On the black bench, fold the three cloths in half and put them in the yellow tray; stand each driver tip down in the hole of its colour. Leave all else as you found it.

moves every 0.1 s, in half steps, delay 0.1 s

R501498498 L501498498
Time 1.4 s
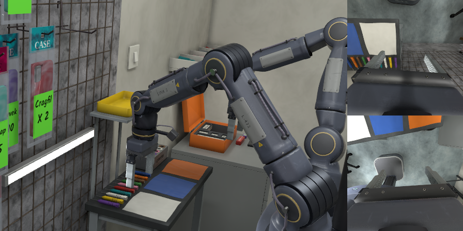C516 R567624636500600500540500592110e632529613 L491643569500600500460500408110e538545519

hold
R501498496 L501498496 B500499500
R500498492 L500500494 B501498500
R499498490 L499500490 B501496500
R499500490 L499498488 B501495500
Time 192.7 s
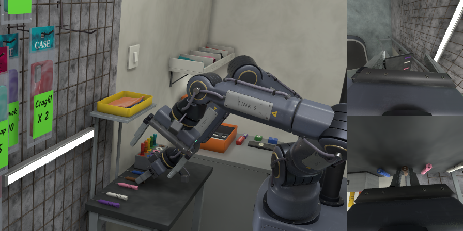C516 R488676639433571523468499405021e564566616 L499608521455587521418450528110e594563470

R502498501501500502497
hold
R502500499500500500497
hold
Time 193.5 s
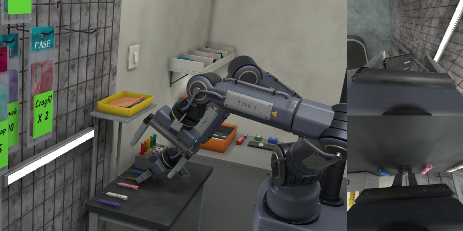C516 R488675639433570523467500405014e564566615 L499608521455587521418450528110e594563470

hold
R504492499
R506482498
R506476500
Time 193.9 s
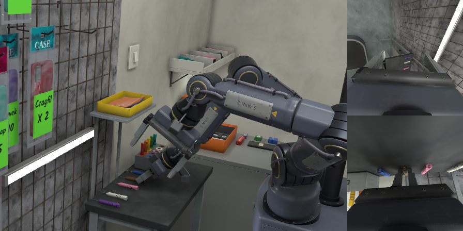C516 R488675639433571523467500405014e565565615 L499608521455587521418450528110e594563470

R507478502
R506478500
R506480498e509484504
R504488499
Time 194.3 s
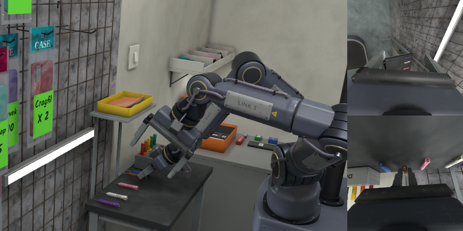C516 R489671639433570523467500405014e567562615 L499608521455587521418450528110e594563470

hold
hold
R507492504494504502500
R512486507490510503500
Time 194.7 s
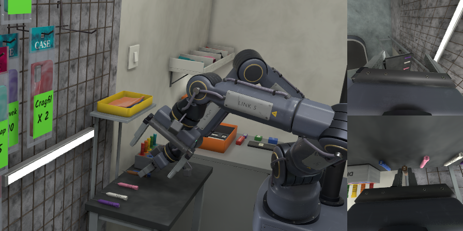C516 R489669638433571523467500405014e568560616 L499608521455587521418450528110e594563470

R519482509487514506500
R524478510483518507500
R525472516479522508500
R527470515477524508500
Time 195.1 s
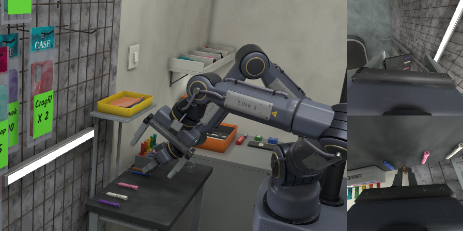C516 R493665640433571523458489410014e570556621 L499608521455587521418450528110e594563470

R530470517476526509500
R528474519476526509500
R524476520477524508500
R524474520477524508500
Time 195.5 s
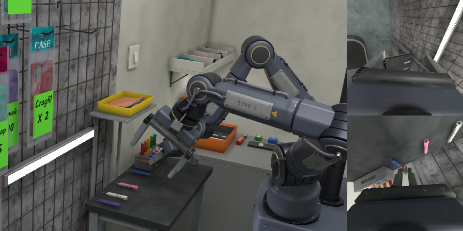C516 R498659644433570523443471423014e575549629 L499608521455587521418450528110e594563470

R522476521475526507500
R521478521475526507500
R519480522476524509500e519486532
R519482524477524508500e520486534
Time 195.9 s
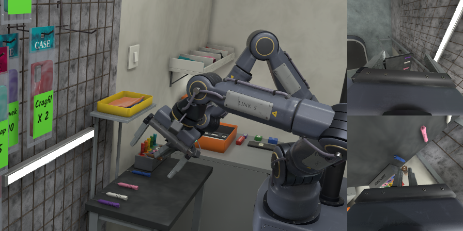C516 R503655648433571523432455442014e580544638 L499608521455587521418450528110e594563470

R517482524477526508500e520488536
R518482526476526509500e523488537
R518482526477524508500
R518482526477524508500
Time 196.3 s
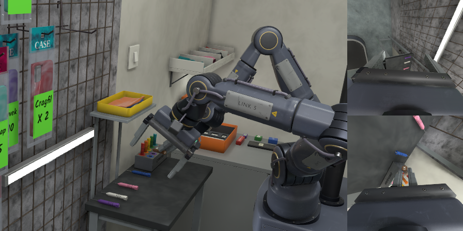C516 R506651653433571523427442465014e584541646 L499608521455587521418450528110e594563470

R516482527476526509500
R516482527476526509500
R516484527477524508500
R516486527477524508500
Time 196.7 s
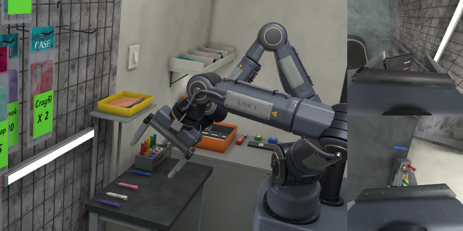C516 R509648658433571523426434487014e590539653 L499608521455587521418450528110e594563470

R516488527477524508500
R516488527476524509500
R514488527476524509500
R514488527476526509500
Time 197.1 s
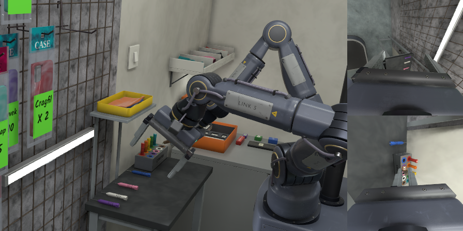C516 R512645664433571523430430513014e595538660 L499608521455587521418450528110e594563470

R513490525477526508500
R513492525477524508500
R511494526476524509500
R509496524476524509500
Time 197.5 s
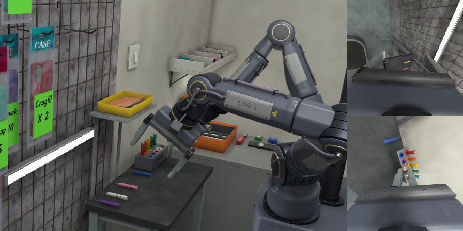C516 R514643670433571523439430538014e600538666 L499608521455587521418450528110e594563470

R507496525477526508500
R507496525477526508500
R505496524477524508500
R501496527476524509500
